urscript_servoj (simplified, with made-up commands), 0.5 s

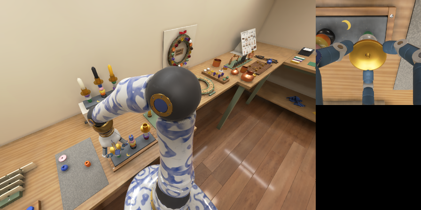R joints 49 9 70 129 -11 47 -31, 366 97 102, 1 1 -100, 50 87 1, 49, tips 0 -32 146, 26 16 146, -29 17 146. Torso joints 433. Base. Camera 6 102 681, 58 -43 -69, -60 -80 0
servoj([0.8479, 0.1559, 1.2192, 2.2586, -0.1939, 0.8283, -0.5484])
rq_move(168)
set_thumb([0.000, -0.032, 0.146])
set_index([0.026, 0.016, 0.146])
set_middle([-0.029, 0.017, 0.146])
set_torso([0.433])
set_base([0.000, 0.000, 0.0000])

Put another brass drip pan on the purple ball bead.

servoj([0.8461, 0.1551, 1.2178, 2.2594, -0.1940, 0.8260, -0.5472])
rq_move(150)
set_thumb([0.000, -0.038, 0.146])
set_index([0.032, 0.019, 0.146])
set_middle([-0.035, 0.019, 0.146])
